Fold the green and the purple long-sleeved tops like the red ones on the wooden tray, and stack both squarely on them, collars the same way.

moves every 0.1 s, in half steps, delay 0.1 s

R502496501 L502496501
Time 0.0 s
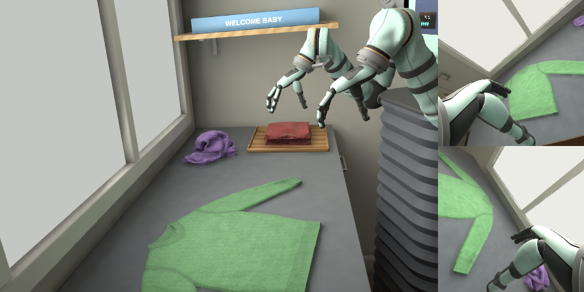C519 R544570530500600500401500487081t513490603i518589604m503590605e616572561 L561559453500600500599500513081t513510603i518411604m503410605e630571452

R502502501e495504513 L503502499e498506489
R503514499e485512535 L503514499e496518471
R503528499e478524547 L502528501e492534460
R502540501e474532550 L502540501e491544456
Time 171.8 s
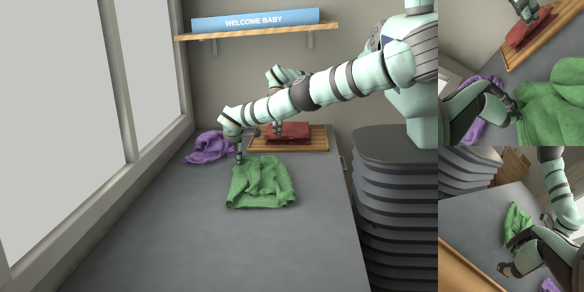C519 R544604587501600500473500404030t512518604i518560605m503560605e617575626 L506623569500600500499500400000t511473604i517461604m506460605e553553499

hold
hold
R501496496
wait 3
R496496488
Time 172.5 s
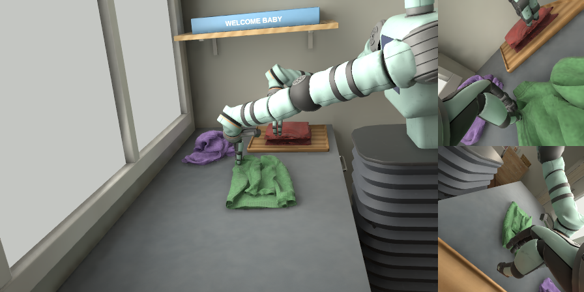C519 R544604587501600500473500404030t512518604i518560605m503560605e617575626 L506623569500600500499500400000t511473604i517461604m506460605e553553499

R492498476
R486500463499502502500
R482504452499506502500
R482508451500506500500
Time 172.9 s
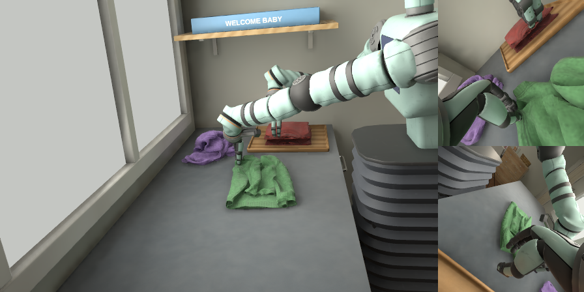C519 R542605582500600500472500404030t512518604i518560605m503560605e614576624 L506623569500600500499500400000t511473604i517461604m506460605e553553499

R484512453500508500500
R487514456502508501500
R488516459502510501500e485526471
R488520459499512502500
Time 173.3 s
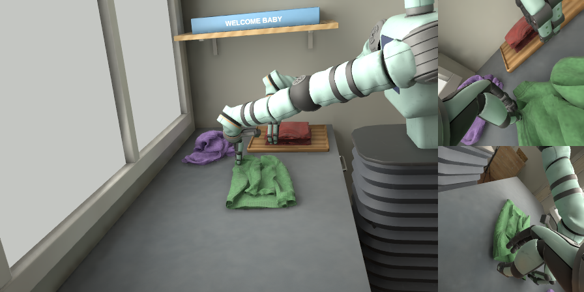C519 R538608572501600501467501406030t512518604i518560605m503560605e609580619 L506623569500600500499500400000t511473604i517461604m506460605e553553499

R489524462499512502500
R492522471500512500500
R496516481500510500500
R499508491
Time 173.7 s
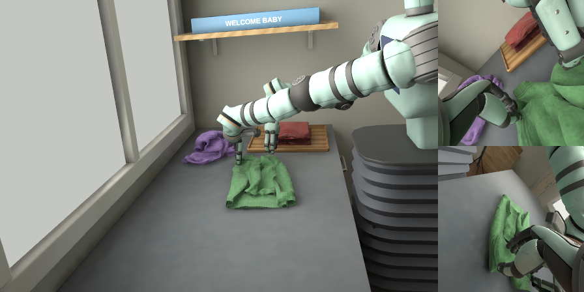C519 R536613564501600500458501409030t512518604i518560605m503560605e608586613 L506623569500600500499500400000t511473604i517461604m506460605e553553499

hold
hold
hold
R501496496500492500500
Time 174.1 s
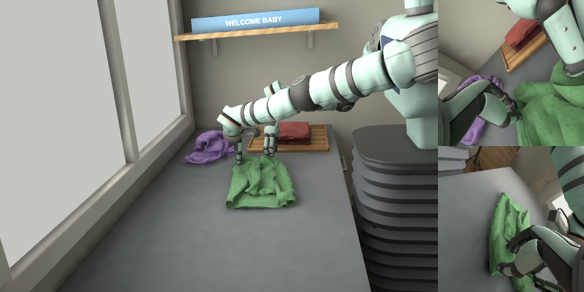C519 R535615563500600500456500410030t512518604i518560605m503560605e608587612 L506623569500600500499500400000t511473604i517461604m506460605e553553499

R501498496500484500500
R501500496500474500500
R501502496500468500500
R500504496500466500500
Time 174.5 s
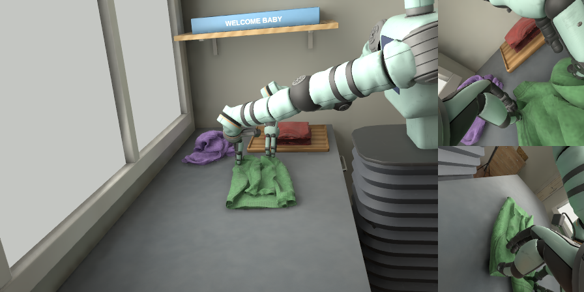C519 R535615563500600500470500404030t512518604i518560605m503560605e606585613 L506623569500600500499500400000t511473604i517461604m506460605e553553499

R500506496500470500500
R502508494500476500500
R501510496500482500500
R501512498500490500500
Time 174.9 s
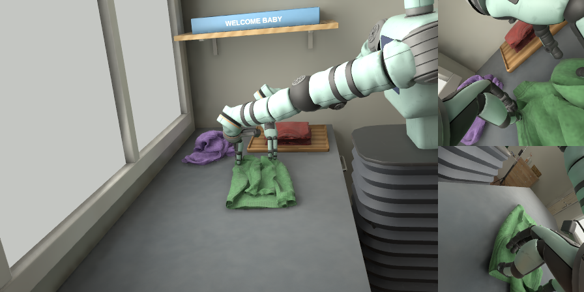C519 R535617562500600500491500400030t512518604i518560605m503560605e601584612 L506623569500600500499500400000t511473604i517461604m506460605e553553499

R503514499502496501500e499510487
R503518497502498501500
R503522497
R501518498
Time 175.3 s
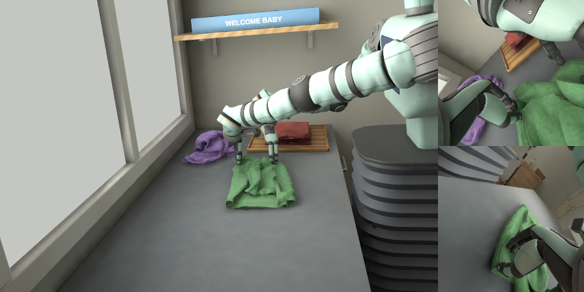C519 R535622562500600500495500400030t512518604i518560605m503560605e601585610 L506623569500600500499500400000t511473604i517461604m506460605e553553499

R501510498
Rm500501501
R500504500
hold
Ri500501501
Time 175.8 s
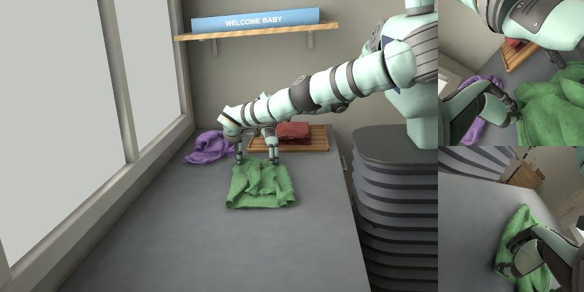C519 R535623562500600500495500400029t512518604i518560605m503560604e602586609 L506623569500600500499500400000t511473604i517461604m506460605e553553499

Rm500502502
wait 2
Rt500504500i500496500m500498501
Rt500505500i500494500m500496500
Rm500495500
Rt500504500i500493499m500496500
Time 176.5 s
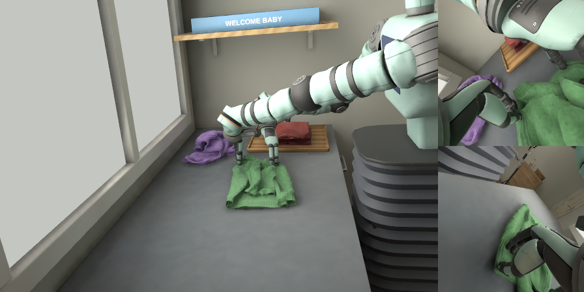C519 R535623562500600499495499400025t512520604i518558606m503558605e602586609 L506623569500600500499500400000t511473604i517461604m506460605e553553499

Rt500504500i500497499m500496500
Rt500504500m500496500
Rt500504500m500496500
Rt500504500i500499500m500496501
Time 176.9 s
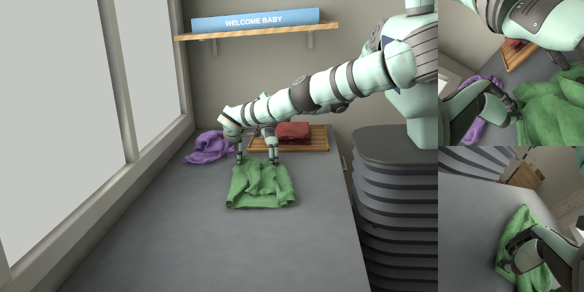C519 R535623562500600499495499400018t513524604i518557605m504554605e602586609 L506623569500600500499500400000t511473604i517461604m506460605e553553499

Rt500504500m500496500
Rt500505500m500495500
Rt500505500m500500499
Rt500505500m500501500
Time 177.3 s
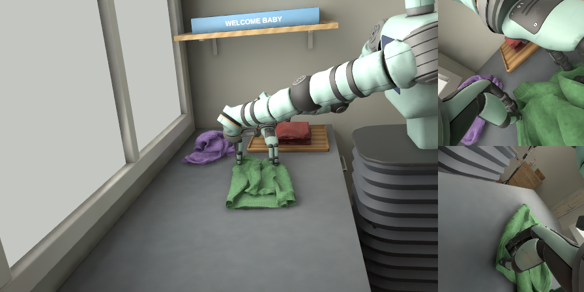C519 R535623562500600500495500400013t513528605i518557606m504551605e602586609 L506623569500600500499500400000t511473604i517461604m506460605e553553499

Rt500505500
Rt500505500i500499500
Rt500506500
Rt500506499
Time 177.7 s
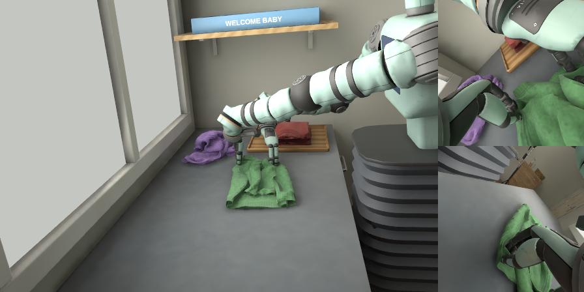C519 R535623562500600500495500400009t512533605i518557606m504551605e602586609 L506623569500600500499500400000t511473604i517461604m506460605e553553499

Rt500507499
Rt501508497i500494498m500498499
Rt502513494i499489497m500495498
Rt503521490i499483495m500491497
